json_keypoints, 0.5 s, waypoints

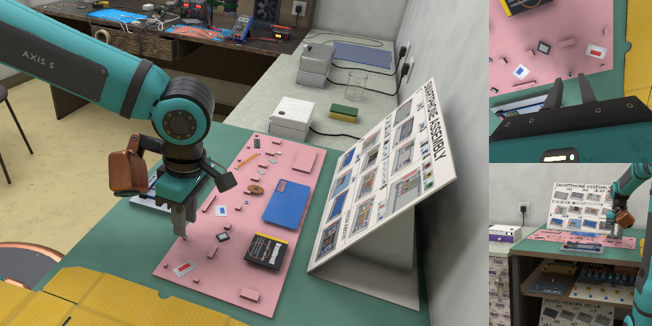R 529 145 51, 0 0 -100, -5 -100 0, 30. Camera 749 -311 523, -21 81 -55, 95 31 9
{"arm": {"points": [528.4, 144.4, 171.2, 529.9, 169.8, 51.3, 527.4, 119.8, 51.2]}}

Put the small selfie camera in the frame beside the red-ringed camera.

{"arm": {"points": [527.9, 144.7, 156.3, 528.5, 161.6, 36.3, 527.5, 128.6, 36.2]}}
